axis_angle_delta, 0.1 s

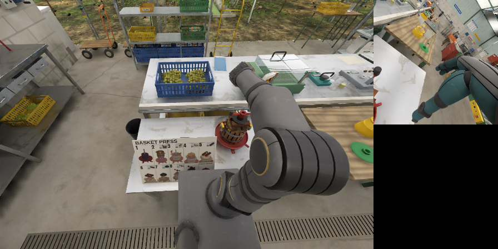R 359 -184 408, -4 -22 -98, -18 -96 22, 81, tips 13 -10 103, 18 89 104, 3 90 105. Base. Camera 12 156 808, 58 -2 -82, -4 -100 0

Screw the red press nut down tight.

done
